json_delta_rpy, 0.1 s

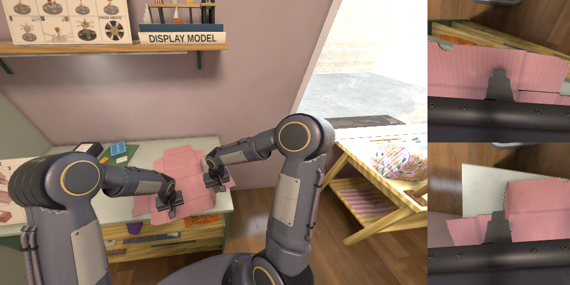R 413 -154 84, 0 0 -100, -3 100 0, 0. L 409 61 15, 1 0 -100, -2 100 0, 0. Base. Head -18 40. Camera 51 -27 708, 73 -23 -64, -30 -95 0

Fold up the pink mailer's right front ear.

{"right": {"position": {"x": -0.2, "y": 12.9, "z": -3.4}}, "left": {"position": {"x": -0.2, "y": 0.4, "z": 0.1}}}
